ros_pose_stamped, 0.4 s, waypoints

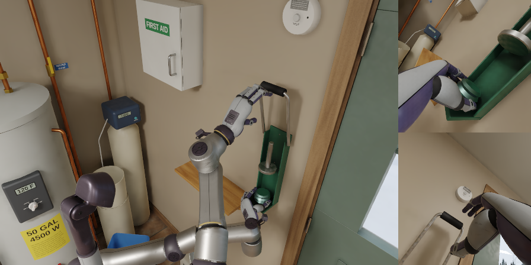R 508 -227 1583, 93 -30 -20, 19 -6 98, 84, tips 17 1 137, 27 101 138, 6 102 138, -16 102 134. L 634 -261 1084, 94 -27 -18, -30 -94 -13, 60, tips 19 -23 140, 27 -102 141, 5 -97 142, -18 -116 134. Camera -270 -483 1988, 72 44 -53, 52 -86 0
right_pose: {position: {x: 0.5077, y: -0.2266, z: 1.5835}, orientation: {x: 0.627, y: 0.454, z: 0.372, w: 0.512}}
right_gripper: {position: 0.0838}
right_thumb: {thumb_x: 0.0166, thumb_y: 0.0012, thumb_z: 0.1366}
right_index: {index_x: 0.0271, index_y: 0.1013, index_z: 0.1381}
right_middle: {middle_x: 0.0055, middle_y: 0.1017, middle_z: 0.1379}
right_ring: {ring_x: -0.0164, ring_y: 0.1022, ring_z: 0.1339}
left_pose: {position: {x: 0.6344, y: -0.2605, z: 1.0840}, orientation: {x: 0.751, y: -0.160, z: 0.639, w: 0.046}}
left_gripper: {position: 0.0599}
left_thumb: {thumb_x: 0.0192, thumb_y: -0.0229, thumb_z: 0.1405}
left_index: {index_x: 0.0271, index_y: -0.1021, index_z: 0.1406}
left_middle: {middle_x: 0.0055, middle_y: -0.0965, middle_z: 0.1418}
left_ring: {ring_x: -0.0176, ring_y: -0.1158, ring_z: 0.1341}

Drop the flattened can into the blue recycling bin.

right_gripper: {position: 0.0840}
right_thumb: {thumb_x: 0.0167, thumb_y: 0.0012, thumb_z: 0.1366}
right_index: {index_x: 0.0271, index_y: 0.1014, index_z: 0.1383}
right_middle: {middle_x: 0.0055, middle_y: 0.1019, middle_z: 0.1379}
right_ring: {ring_x: -0.0166, ring_y: 0.1028, ring_z: 0.1342}
left_pose: {position: {x: 0.6096, y: -0.2538, z: 1.0994}, orientation: {x: 0.762, y: -0.162, z: 0.625, w: 0.045}}
left_gripper: {position: 0.0449}
left_thumb: {thumb_x: 0.0200, thumb_y: -0.0352, thumb_z: 0.1393}
left_index: {index_x: 0.0261, index_y: -0.0961, index_z: 0.1416}
left_middle: {middle_x: 0.0055, middle_y: -0.0909, middle_z: 0.1415}
left_ring: {ring_x: -0.0174, ring_y: -0.1156, ring_z: 0.1341}
